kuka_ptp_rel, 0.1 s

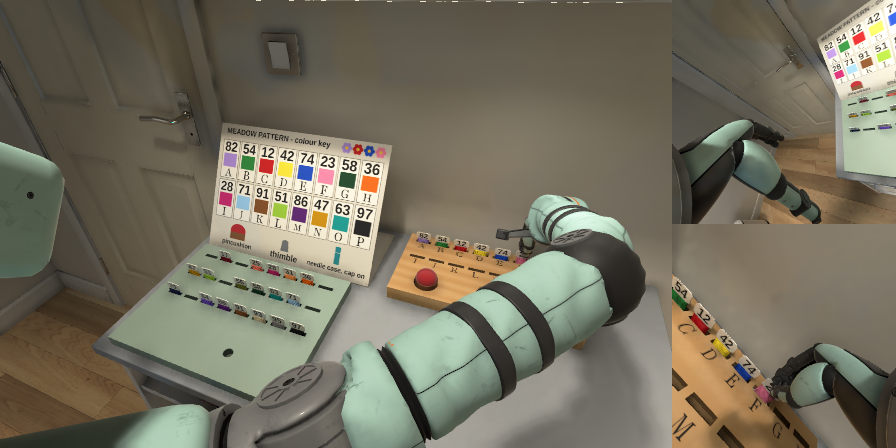R joints 69 100 -92 63 124 -24 11, 507 -719 65, 10 -5 -99, 86 -50 11, 0, tips 13 36 104, 20 45 105, 7 43 105. L joints 149 70 -95 121 -115 103 -123, 447 123 344, 0 1 -100, -98 -19 0, 81, tips 13 10 103, 18 -89 104, 3 -90 105. Torso joints 163. Base. Camera -72 -242 639, 80 -12 -59, -18 -98 -5

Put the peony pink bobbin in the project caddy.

R: PTP_REL {A1 -0.16, A2 -0.12, A3 0.02, A4 -0.09, A5 0.10, A6 0.15, A7 -0.14}
